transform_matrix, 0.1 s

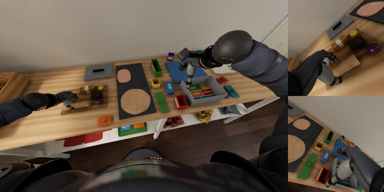R 446 -209 250, 0 0 -100, 100 0 0, 96, tips 15 -12 123, 21 106 124, 4 106 125, -13 107 122, -28 104 102. L 446 417 51, 0 0 -100, -99 -15 0, 54, tips 15 -13 124, 23 -81 125, 7 -81 125, -10 -40 66, -21 -39 60. Base. Camera 122 -3 570, 57 -3 -82, -5 -100 0
right matrix: 0.001 1.000 -0.001 0.446 1.000 -0.001 -0.001 -0.209 -0.001 -0.001 -1.000 0.250; gripper: 0.096; thumb: 0.015 -0.012 0.123; index: 0.021 0.106 0.124; middle: 0.004 0.106 0.125; ring: -0.013 0.107 0.122; little: -0.028 0.104 0.102
left matrix: 0.154 -0.988 -0.001 0.446 -0.988 -0.154 0.003 0.417 -0.003 0.001 -1.000 0.051; gripper: 0.054; thumb: 0.015 -0.013 0.124; index: 0.023 -0.081 0.125; middle: 0.007 -0.081 0.125; ring: -0.010 -0.040 0.066; little: -0.021 -0.039 0.060
base: 0.000 0.000 0.000

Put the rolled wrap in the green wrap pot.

left matrix: 0.154 -0.988 0.000 0.446 -0.988 -0.154 0.003 0.417 -0.003 0.000 -1.000 0.040; thumb: 0.015 -0.012 0.124; index: 0.023 -0.082 0.125
